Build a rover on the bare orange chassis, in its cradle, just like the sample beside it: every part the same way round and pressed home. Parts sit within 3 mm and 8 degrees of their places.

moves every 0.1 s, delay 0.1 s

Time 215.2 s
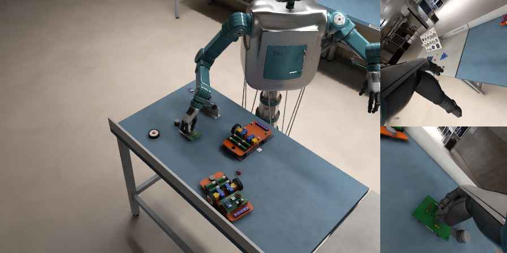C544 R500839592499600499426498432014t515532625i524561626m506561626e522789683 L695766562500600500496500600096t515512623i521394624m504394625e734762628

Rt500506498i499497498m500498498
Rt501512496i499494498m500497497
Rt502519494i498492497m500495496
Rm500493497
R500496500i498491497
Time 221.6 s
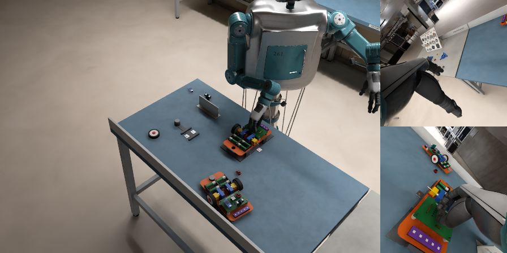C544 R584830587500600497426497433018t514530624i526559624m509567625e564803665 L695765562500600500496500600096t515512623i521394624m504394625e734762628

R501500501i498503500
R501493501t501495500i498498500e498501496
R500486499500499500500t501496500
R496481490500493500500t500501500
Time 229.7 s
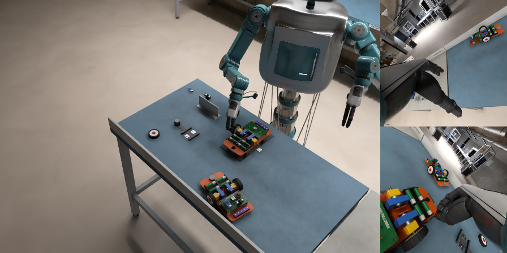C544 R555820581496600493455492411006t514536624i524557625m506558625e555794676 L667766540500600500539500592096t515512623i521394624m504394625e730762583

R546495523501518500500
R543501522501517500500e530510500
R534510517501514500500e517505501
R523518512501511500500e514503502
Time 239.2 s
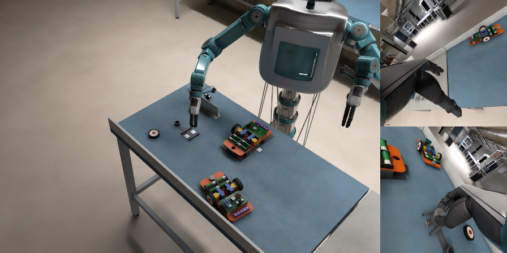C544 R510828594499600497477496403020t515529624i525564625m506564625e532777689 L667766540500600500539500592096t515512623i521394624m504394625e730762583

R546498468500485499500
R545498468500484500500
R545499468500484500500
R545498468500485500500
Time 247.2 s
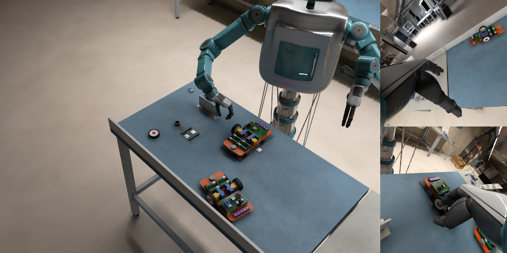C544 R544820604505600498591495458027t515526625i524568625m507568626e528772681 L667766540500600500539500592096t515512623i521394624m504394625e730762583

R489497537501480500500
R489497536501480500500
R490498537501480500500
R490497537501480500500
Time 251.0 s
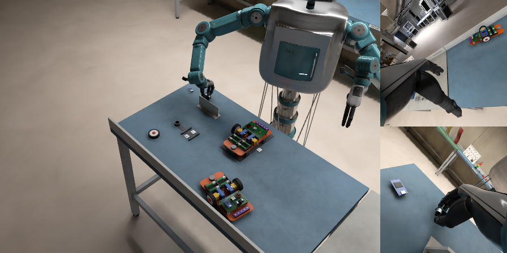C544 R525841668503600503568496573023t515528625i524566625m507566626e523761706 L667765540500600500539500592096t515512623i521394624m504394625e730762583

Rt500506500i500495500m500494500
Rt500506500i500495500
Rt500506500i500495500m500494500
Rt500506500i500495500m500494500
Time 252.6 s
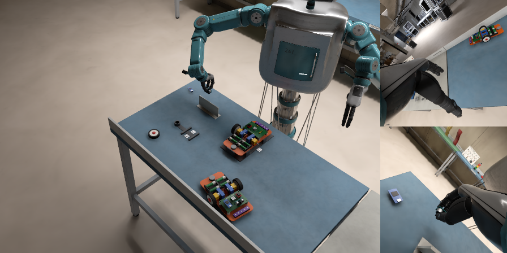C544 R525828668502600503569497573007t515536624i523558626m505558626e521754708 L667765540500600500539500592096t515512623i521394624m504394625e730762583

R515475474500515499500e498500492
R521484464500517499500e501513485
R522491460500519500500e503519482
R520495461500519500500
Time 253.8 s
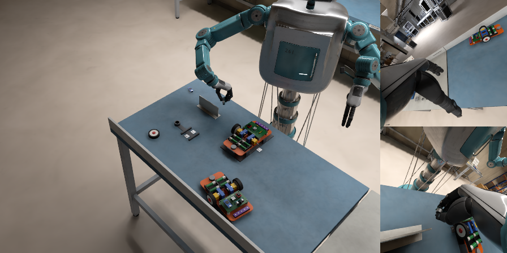C544 R547817629504600501600496501007t515536624i523558625m505558625e523765695 L667765540500600500539500592096t515512623i521394624m504394625e730762583

R514501481499519500500
R514501483499519500500
R514501485499519499500
R514500486500519499500
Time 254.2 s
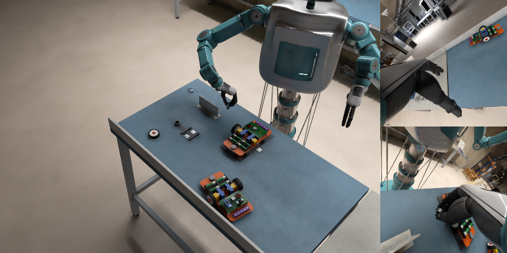C544 R553818621504600499596496473007t515536624i523558626m505558626e525767695 L667766540500600500539500592096t515512623i521394624m504394625e730762583

R513500487500519500500
R513501488500519500500
R514501489499520500500
R514501490499520500500
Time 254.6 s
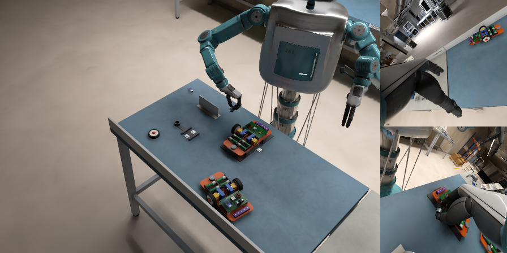C544 R558818616504600498585496447007t515536624i523558625m505558626e526769697 L667766540500600500539500592096t515512623i521394624m504394625e730762583

R513500490499519500500
R513501491500519500500
R514501492500519500500
R514501492500519499500
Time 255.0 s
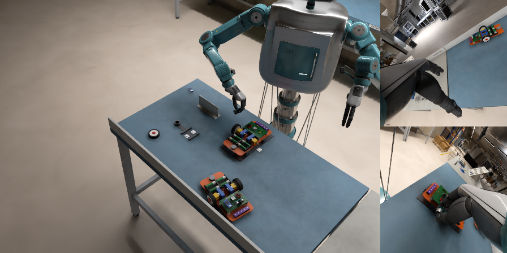C544 R564818611502600497566496425007t515536624i523558625m505558626e529772698 L667766540500600500539500592096t515512623i521394624m504394625e730762583

R513500492500519499500
R512500493500519500500
R512501493500519500500t502525489i498486494
R513501493500519500500
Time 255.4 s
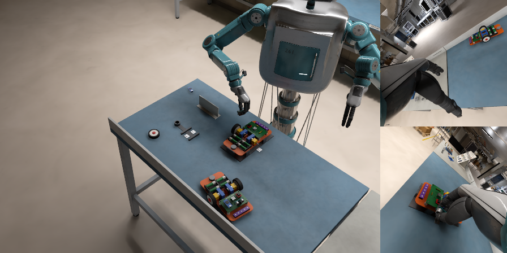C544 R570818608502600496542496410007t515536624i523558625m505558626e533777699 L667765540500600500539500592096t515512623i521394624m504394625e730762583

R513500493499520500500
R513501494499520500500
R512501494500519500500
R511501493500519501500
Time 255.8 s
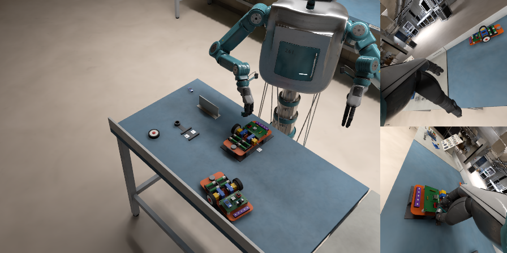C544 R575819605501600495514495401007t514536624i524557625m505557625e543786697 L667765540500600500539500592096t515512623i521394624m504394625e730762583

R511500493500519501500
R511500494500518500500
R507500496500511500500
hold
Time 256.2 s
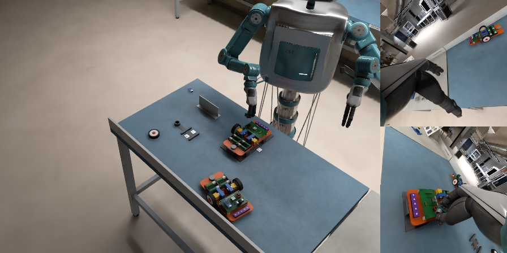C544 R580819602500600495488495401007t514536624i524557625m505557625e555795693 L667766540500600500539500592096t515512623i521394624m504394625e730762583

hold
hold
R505501497500508500500
R509501494500516500500
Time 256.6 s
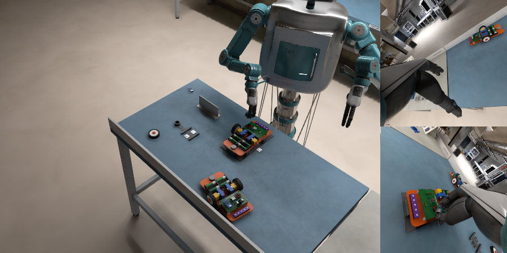C544 R580819602499600495485495401007t514536624i524557625m505557625e556795692 L667765540500600500539500592096t515512623i521394624m504394625e730762583

R511501492500519500500
R511501492500519500500
R510502492500519500500
R510502492500519501500e522504482
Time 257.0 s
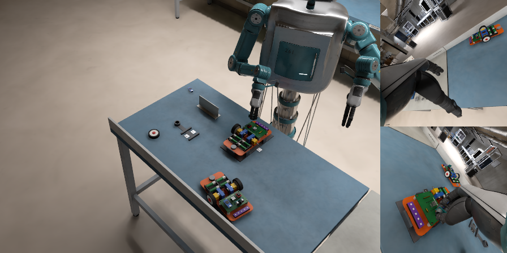C544 R584820599499600495459495409007t514536624i524557625m505557625e568800687 L667766540500600500539500592096t515512623i521394624m504394625e730762583

R510502492500519501500e515501479
R509502492500519500500e518501480
R508504492500519500500e523501483
R508505492500518500500
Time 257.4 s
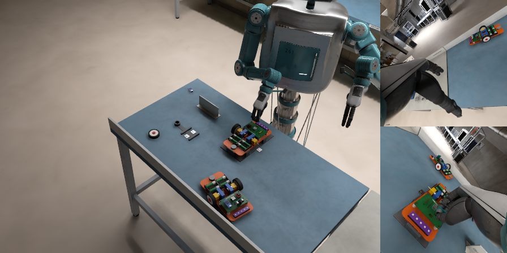C544 R588821595497600496434495425007t514536624i524557625m505557625e577801679 L667766540500600500539500592096t515512623i521394624m504394625e730762583

R506506494500514500500
R503507497500510500500
R501505499
R500502500500502500500
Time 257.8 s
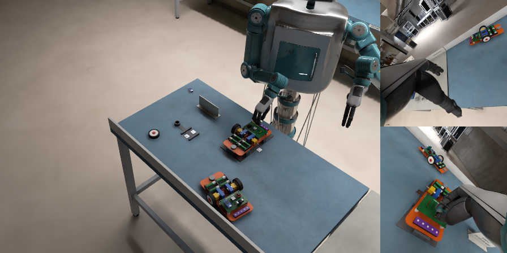C544 R590823593497600497421495438007t514536624i524557625m505557625e585801675 L667766540500600500539500592096t515512623i521394624m504394625e730762583

hold
hold
R499503500500497499500
R499505500500494499500
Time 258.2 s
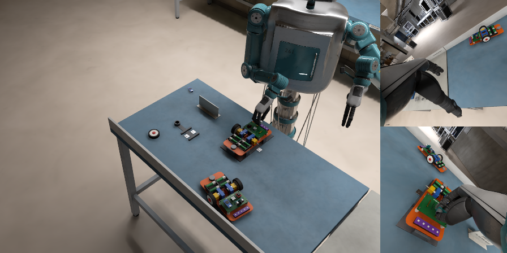C544 R590824593497600497421496439007t514536624i524557625m505557625e586801674 L667766540500600500539500592096t515512623i521394624m504394625e730762583

R499503500
R500501500500498499500
R500502500
R500505500
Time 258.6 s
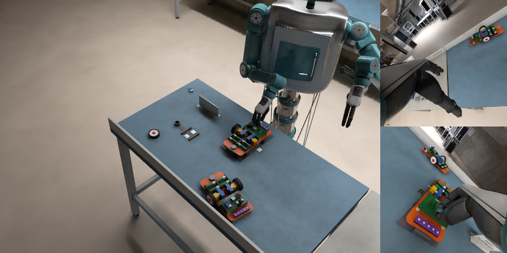C544 R590825593498600497424497435007t514536624i524557625m505557625e584802676 L667766540500600500539500592096t515512623i521394624m504394625e730762583

R500507500
R500507500t504526489i497486494
hold
R500504501
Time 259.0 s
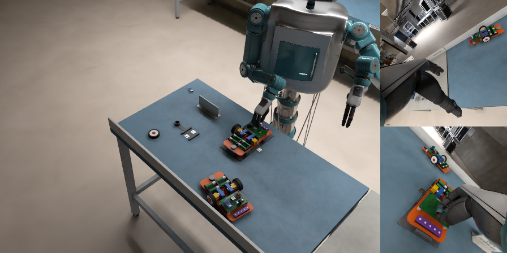C544 R590827593498600496424496435007t514536624i524557625m505557625e584802677 L667765540500600500539500592096t515512623i521394624m504394625e730762583

hold
hold
R499506502499500498500
R499509502497500497500
R498511503497500496500e492501510
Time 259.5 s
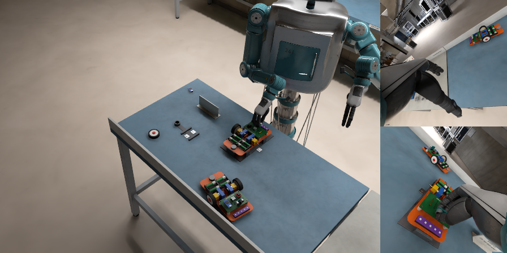C544 R590827593499600495424496435007t514536624i524557625m505557625e584802677 L667766540500600500539500592096t515512623i521394624m504394625e730762583

R498513503497500497500e489501508
R498512502499501498500e492500506
Rt504528489i498489496m501488495
hold
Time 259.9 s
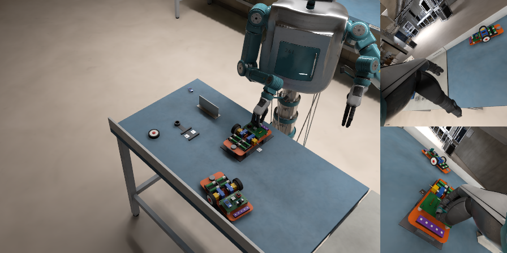C544 R590828593503599490424496435006t514535624i524557625m505556624e581802680 L667765540500600500539500592096t515512623i521394624m504394625e730762583

hold
R500505501
R500501501t502521492i498492497m499491496
R500500501t500507498i499497499m499496499
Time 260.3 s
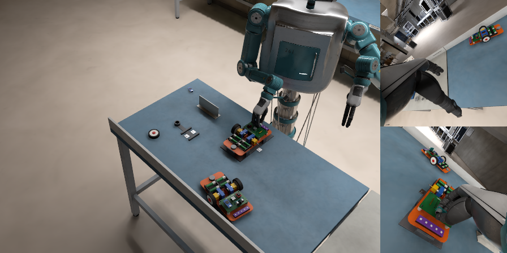C544 R589828593503600491424496435007t515536625i524557625m507557625e581802680 L667765540500600500539500592096t515512623i521394624m504394625e730762583

Rt500499500i500500499m500500499
Rt500498500i500501500m500500499
Rt500498500i500501500m500501499
Rt500498500i500502500m500502500
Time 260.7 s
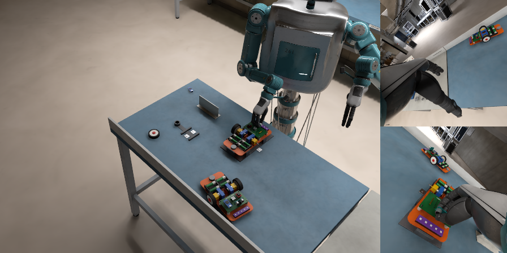C544 R589828594503600491424497435010t515534625i525559625m507559625e581802680 L667765540500600500539500592096t515512623i521394624m504394625e730762583

Rt500494500i500505500m500505500
Rt500495500i499506500m499506501
Rt500497499i499504500m499504500
hold
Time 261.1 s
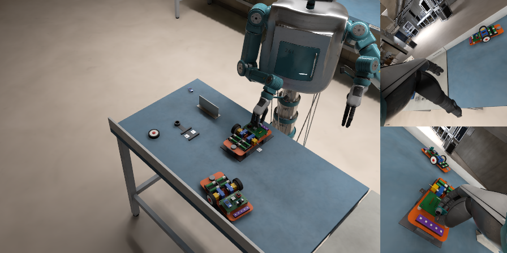C544 R589828594503600491424497435021t515529625i524564625m507564625e581802680 L667765540500600500539500592096t515512623i521394624m504394625e730762583

R500499499
R500494499
R500487500
R500480500
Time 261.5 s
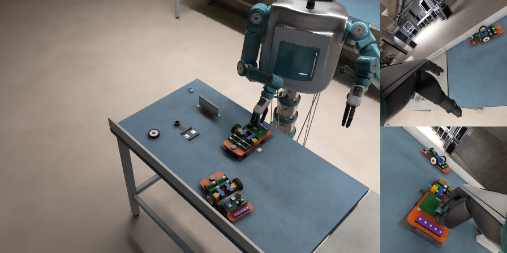C544 R589826594503600491424497435021t515529624i524565625m506565625e581802679 L667765540500600500539500592096t515512623i521394624m504394625e730762583

R500476500
R500480500
R500487500
R500493500
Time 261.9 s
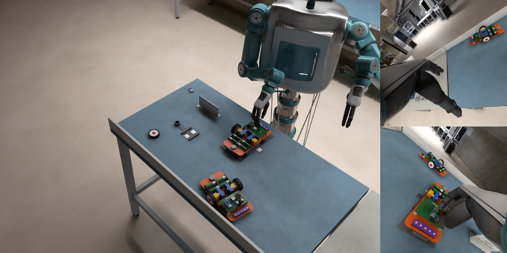C544 R590818594504600491424497435021t515529624i524565625m506565625e582801676 L667765540500600500539500592096t515512623i521394624m504394625e730762583

hold
hold
hold
B500499498
B502495491
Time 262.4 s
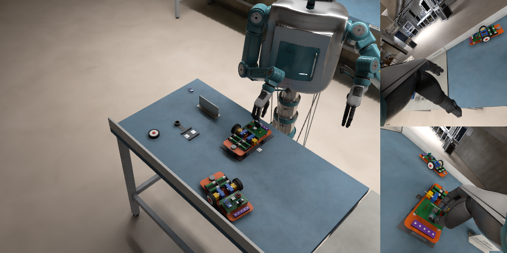C544 R589816594503600491424497435021t515529624i524565625m506565625e582801675 L667765540500600500539500592096t515512623i521394624m504394625e730762583

B503490480
B505484469
B506479459
B507475451
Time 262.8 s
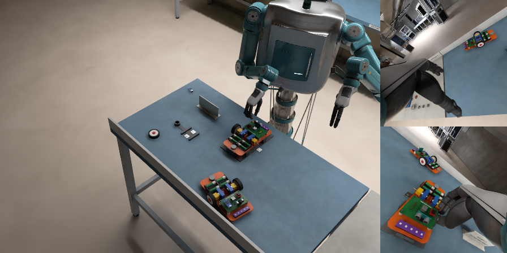C544 R578816599503600491419497441021t515529624i524565625m506565625e578801680 L652766540500600500546500589096t515512623i521394624m504394625e720762579

B508471443
B509468436
B510465431
B510463427
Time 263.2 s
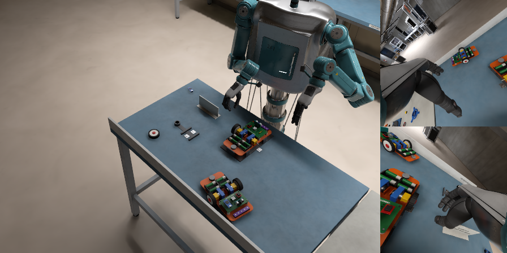C544 R552816615501600491410497457021t515529624i524565625m506565625e567801694 L613766543500600500561500579096t515512623i521394624m504394625e690762570

B510461424
B510460423
B510461424
B510462425
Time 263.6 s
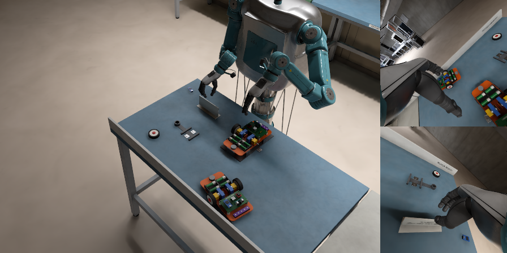C544 R523817643499600491402497479021t515529624i524565625m506565625e556801716 L565766559500600500578500562096t515512623i521394624m504394625e647762566

B510464428
B509466433
B508469439
B507473446
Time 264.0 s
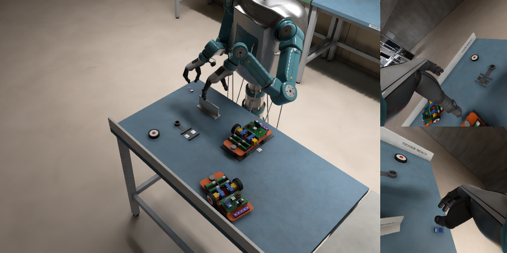C544 R502817674497600491400497501021t515529624i524565625m506565625e551801738 L526766583500600500590500544096t515512623i521394624m504394625e606762572

B507477454
B506481463
R500500499 B504486473
B502492484
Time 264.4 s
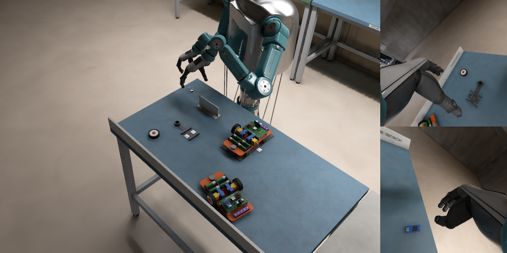C544 R494817695496600491401497514021t515529624i524565625m506565625e550801754 L505766601500600500595500532096t515512623i521394624m504394625e580762581

B501497494
hold
hold
hold
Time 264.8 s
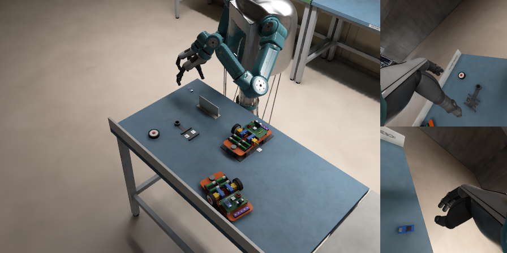C544 R493816698496600492401497516021t515529624i524565625m506565625e550801757 L502766604500600500595500530096t515512623i521394624m504394625e575762584

hold
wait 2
R500499500 L500499500
Re498504498 Le497502499
Re496508496 Le494505499
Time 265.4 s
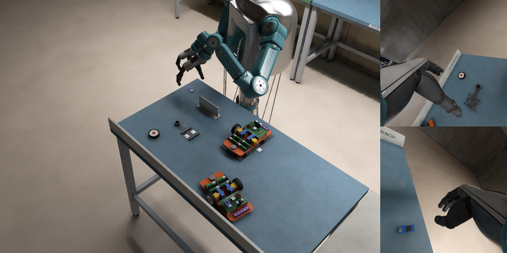C544 R493816698496600492401497516021t515529624i524565625m506565625e550801756 L502765604500600500595500530096t515512623i521394624m504394625e575762584

Re495512495 Le492507499
Re493514493 Le490508498
Re492517491 L500499500e488509498
Re491518490 Le487509498
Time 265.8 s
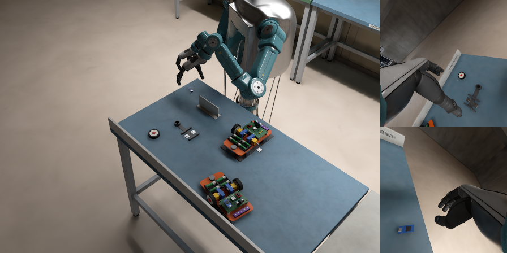C544 R493816698496600492401497516021t515529624i524565625m506565625e548806755 L502765604500600500595500530096t515512623i521394624m504394625e572765583

Re490517490 Le487509498
Re490515491 L500500500e488509499
Re492514491 Le490507499
R500500500e498512489 L500500500e494503497
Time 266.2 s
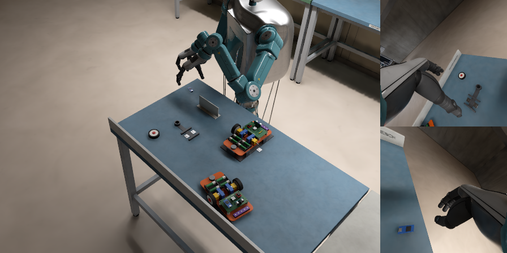C544 R493816698495600492401497516021t515529624i524565625m506565625e544813751 L502765604500600500595500530096t515512623i521394624m504394625e567769582

R500501500e503509490 L500501500e497501496
Re504505493
hold
hold
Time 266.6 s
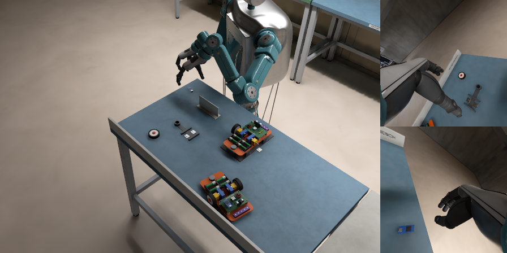C544 R493816698496600492401497516021t515529624i524565625m506565625e544817747 L502765604500600500595500530096t515512623i521394624m504394625e565770581

hold
hold
Li501500500
Li502500500m501500500
Lm502500500
Li502500500
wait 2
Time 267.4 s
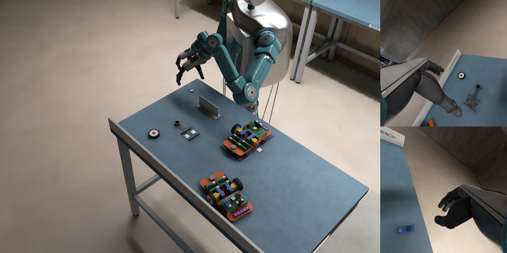C544 R493816698496600492401497516021t515529624i524565625m506565625e545817747 L502766604500600500595500530096t515512623i524395624m506394625e565770581

hold
L495506499t500499500i500503501m500501500e505498497
L490513497499500500500t500494501i500508501m500507500e509495494
L483523494498499499500t500491501m500512500e511493492
L475531493t500492501i500505500m500512500e509493493
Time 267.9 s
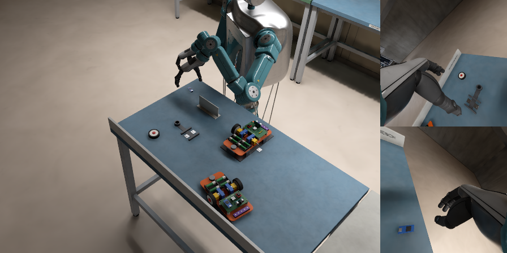C544 R493816698496600492401497516021t515529624i524565625m506565625e545817747 L499769603500600499595500530094t515509624i524400626m506398625e567769580

L469538492498498500500t500494500i500504500m500505500e501502500
L467542491496498500500t500498500i500501500e494511507
L465544491495498499500t500489501i500506501m500504500
L465544491495497499500t500498500i500502500m500501500
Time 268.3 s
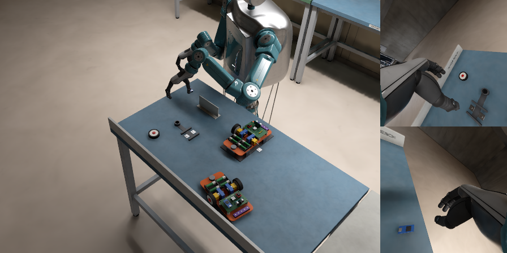C544 R493816698496600492401497516021t515529624i524565625m506565625e545817747 L486786600502600495595500533081t515501624i524405626m506406625e567769580

L465545491494497499500t500493501i500503500m500503500
L465545491493497498500t500503499i500500499m500499500
L464545492493496498500
L465544492492496498500
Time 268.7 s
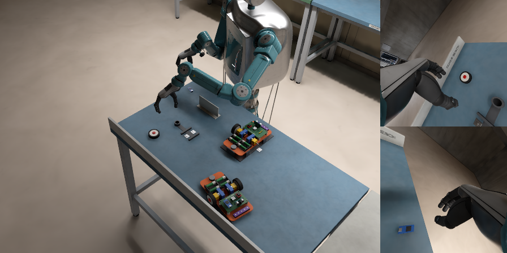C544 R493816698496600492401497516021t515529624i524565625m506565625e545817747 L471805595506599487593499537074t515497625i524408625m506408625e559775587

L467545493491496497500
L469544493491496497500
L475540495492496498500
L481534497493496498500
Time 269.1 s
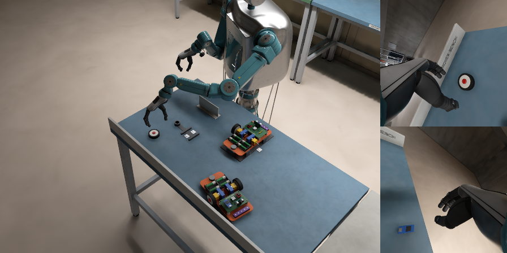C544 R493817698496600492401497516021t515529624i524565625m506565625e545817747 L458823591513596476590499543077t515499624i524407625m506407625e548778600

L489526499495497499500
L494516500497499499500
L498508500498500500500
hold
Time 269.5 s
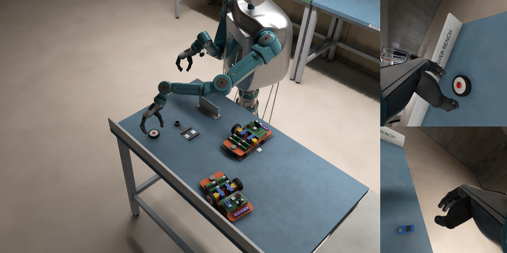C544 R493816698496600492401497516021t515529624i524565625m506565625e545817747 L454833591516594470589499546077t515499624i524407625m506407625e541779609

hold
hold
L499509504
L499517507
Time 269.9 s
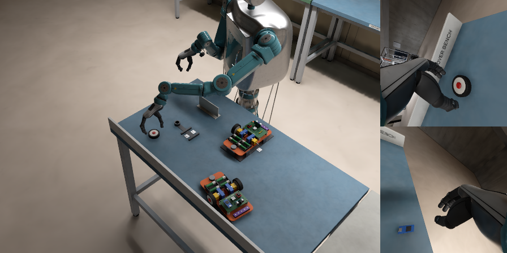C544 R493816698496600492401497516021t515529624i524565625m506565625e545817747 L454833591515594470589500546077t515499624i524407625m506407625e541779610

L499520508
L499518505500499500500t500498500i500502500m500502500
L499514503
L500509501500500500500
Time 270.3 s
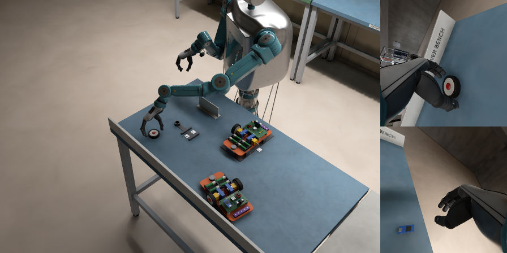C544 R493817698496600492401497516021t515529624i524565625m506565625e545817747 L453841593516594470588500547075t515499624i524408625m506408625e539781614

L500505500
hold
hold
Lt500495500i500504500m500503500
Lt500493500i500506500m500505500
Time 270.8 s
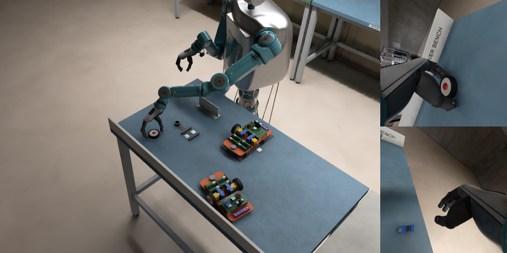C544 R493816698496600492401497516021t515529624i524565625m506565625e545817747 L453843594516594470588500547073t515498624i524410625m506409625e539781616

Lt500493500i500507500
Lt500494500i500506500m501505500
Lt500494500i500506500m501505500
Li500506500m500505500
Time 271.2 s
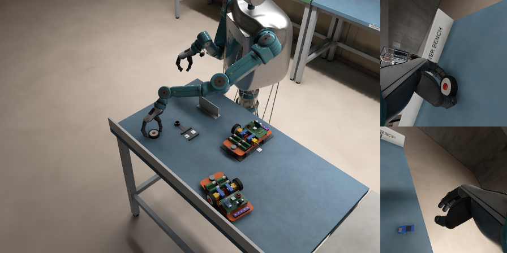C544 R493817698496600492401497516021t515529624i524565625m506565625e545817747 L453843594516594470588500547061t516490624i523415625m506414625e539781616

Lt499495500i501506500m500505500
Lt500492500i500504500m500503499
Lt501475496i499511499m500511497
Lt503460489i498519497m499518495
